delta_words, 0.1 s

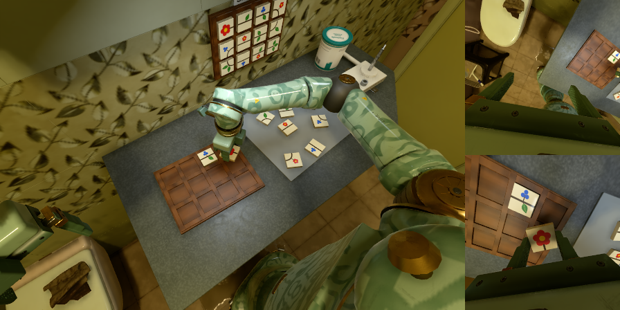R -13 606 352, 1 100 1, 37 -2 93, 51. L -277 362 24, 0 100 0, 67 0 74, 110. Base. Camera 682, -1 88 48, 100 1 0

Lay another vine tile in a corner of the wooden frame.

R left 60 down 1 near 19 ccw 16 close 3 L right 0 tipaway 0 B500500500
